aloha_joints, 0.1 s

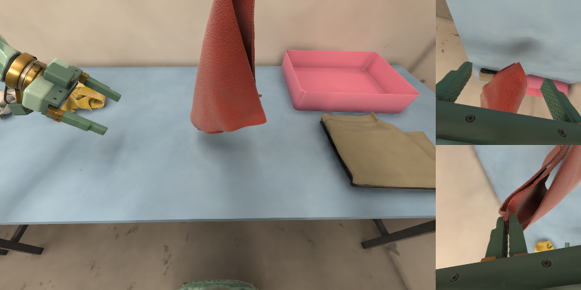R joints 134 15 -75 95 131 -132 46, 505 -29 452, 64 -2 -76, -75 17 -64, 5. L joints 67 64 -43 103 145 -96 -25, 490 250 209, 5 -72 -69, 100 6 1, 99. Torso joints 258. Base. Head 0 52. Camera 176 0 485, 62 0 -79, 0 -100 0
[1.171, 1.125, -0.745, 1.794, 2.537, -1.676, -0.428, 0.90, 2.332, 0.259, -1.312, 1.654, 2.294, -2.299, 0.802, 0.04, 0.258, 0.000, 0.000, 0.000, -0.002, 0.906]

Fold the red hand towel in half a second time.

[1.127, 1.163, -0.723, 1.852, 2.507, -1.595, -0.421, 0.90, 2.358, 0.271, -1.343, 1.649, 2.289, -2.252, 0.923, 0.02, 0.258, 0.000, 0.000, 0.000, -0.004, 0.905]
